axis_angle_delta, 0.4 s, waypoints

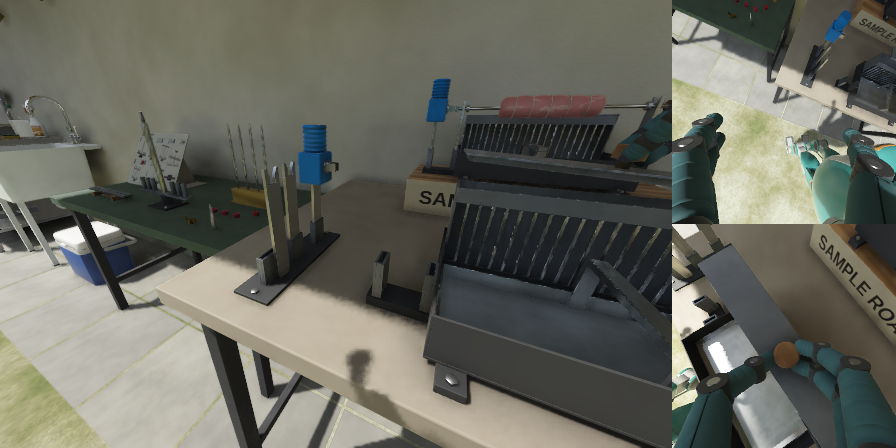R 478 -346 1023, 41 28 -87, 56 -83 0, 16, tips 0 -16 143, 12 19 146, -12 15 145. L 290 349 1264, 39 -19 -90, -15 -98 14, 126, tips 0 75 145, 12 -74 147, -12 -74 147. Base. Head 0 24. Camera 200 0 1055, 91 0 -41, 0 -100 0

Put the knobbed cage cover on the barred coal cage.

right position: -0.1 0.1 -1.1; rotation: -0.79 0.24 -0.56 3.3; gripper: 0.1; thumb: 0.0 2.8 -1.6; index: 0.0 -2.8 -1.3; middle: 0.0 -2.1 -0.9
left position: 0.0 0.0 0.0
base: 0.0 0.0 0.0
head: 0.1 -0.1
